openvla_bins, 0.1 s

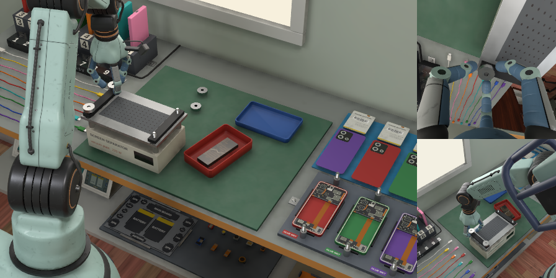R -246 -143 1799, 2 74 67, -62 53 -57, 37, tips 0 -26 146, 23 13 146, -23 13 147. Base. Camera 1222, -2 -75 -66

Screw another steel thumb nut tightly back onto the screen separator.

128 128 128 128 129 129 64 128 130 128 126 127 129 130 127 128 128 128 128
